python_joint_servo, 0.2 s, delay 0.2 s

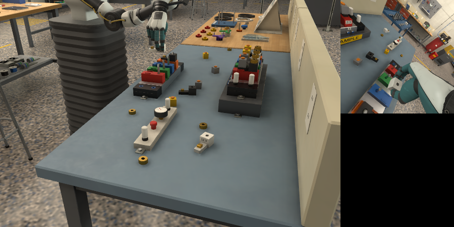R joints 54 -4 63 -40 -101 64, 617 -294 151, 0 0 -100, 28 -96 0, 24, tips 15 27 124, 24 66 125, 7 67 125, -10 43 56, -22 42 51. Torso joints 355. Base. Camera 1221 -1386 479, -41 79 -46, 89 46 -1
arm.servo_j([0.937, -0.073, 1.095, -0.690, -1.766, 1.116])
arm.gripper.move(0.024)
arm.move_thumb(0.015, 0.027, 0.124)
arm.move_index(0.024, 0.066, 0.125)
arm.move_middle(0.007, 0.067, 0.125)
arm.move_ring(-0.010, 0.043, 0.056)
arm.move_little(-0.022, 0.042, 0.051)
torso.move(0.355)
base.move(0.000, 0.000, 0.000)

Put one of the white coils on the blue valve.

arm.servo_j([1.008, -0.097, 0.933, -0.727, -1.801, 1.318])
arm.gripper.move(0.010)
arm.move_thumb(0.017, 0.054, 0.115)
arm.move_index(0.022, 0.053, 0.121)
arm.move_middle(0.005, 0.053, 0.119)
arm.move_little(-0.022, 0.041, 0.051)
